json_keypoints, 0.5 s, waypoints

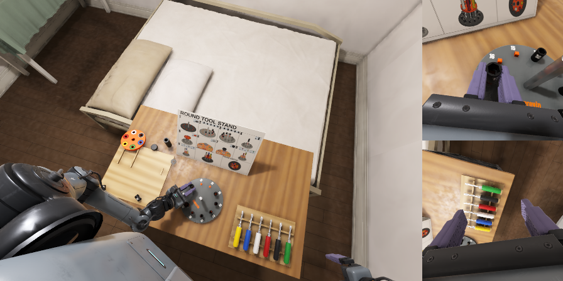R 300 -400 318, 0 0 -100, -71 -71 0, 94. L 231 186 55, 82 -19 -54, -24 -97 -1, 24. Base. Camera 204 34 1012, 29 22 -93, 61 -79 0
{"right": {"points": [299.5, -400.0, 438.3, 340.0, -359.5, 318.4, 259.3, -440.0, 318.2]}, "left": {"points": [133.0, 209.5, 120.0, 225.8, 164.9, 54.7, 236.1, 207.5, 54.9]}, "base": [0.0, 0.0, 0.000]}

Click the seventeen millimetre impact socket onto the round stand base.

{"right": {"points": [298.5, -399.8, 438.3, 340.1, -359.6, 318.7, 259.3, -440.1, 318.0]}, "left": {"points": [133.0, 208.7, 109.8, 228.6, 175.7, 44.5, 233.3, 195.1, 44.6]}, "base": [-0.2, -0.4, 0.000]}
